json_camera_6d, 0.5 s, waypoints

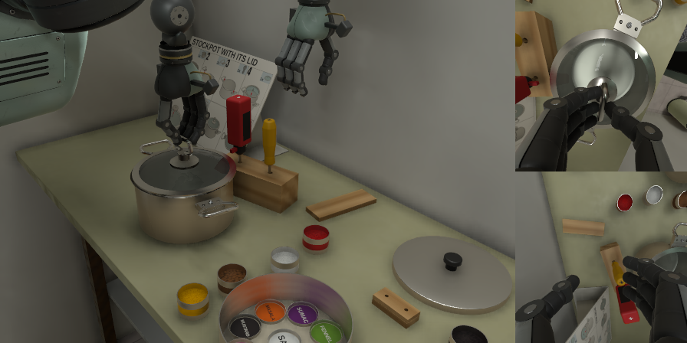R 102 -178 966, 0 88 47, -77 30 -56, 58, tips 0 -39 145, 23 37 146, 0 37 146, -23 37 146. L -148 -73 965, 0 88 48, -67 36 -65, 5, tips 0 13 146, 23 -8 147, 0 -9 146, -23 -12 147. Base. Camera 588, 0 -88 -47
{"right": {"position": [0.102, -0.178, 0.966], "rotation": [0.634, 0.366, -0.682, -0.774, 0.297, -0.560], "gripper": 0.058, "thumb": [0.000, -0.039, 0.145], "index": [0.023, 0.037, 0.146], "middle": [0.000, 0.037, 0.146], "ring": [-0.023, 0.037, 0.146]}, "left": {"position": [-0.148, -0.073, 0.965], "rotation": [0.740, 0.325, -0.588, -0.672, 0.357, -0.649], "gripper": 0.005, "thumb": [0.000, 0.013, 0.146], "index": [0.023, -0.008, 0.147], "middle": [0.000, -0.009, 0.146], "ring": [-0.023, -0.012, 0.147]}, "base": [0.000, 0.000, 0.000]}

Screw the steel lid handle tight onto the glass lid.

{"right": {"position": [0.102, -0.178, 0.966], "rotation": [0.634, 0.365, -0.682, -0.774, 0.297, -0.560], "gripper": 0.058, "thumb": [0.000, -0.039, 0.145], "index": [0.023, 0.038, 0.146], "middle": [0.000, 0.037, 0.146], "ring": [-0.023, 0.038, 0.146]}, "left": {"position": [-0.150, -0.090, 0.956], "rotation": [0.926, 0.181, -0.330, -0.377, 0.449, -0.810], "gripper": 0.010, "thumb": [0.000, 0.017, 0.146], "index": [0.023, -0.013, 0.147], "middle": [0.000, -0.013, 0.146], "ring": [-0.023, -0.016, 0.147]}, "base": [0.000, 0.000, 0.000]}
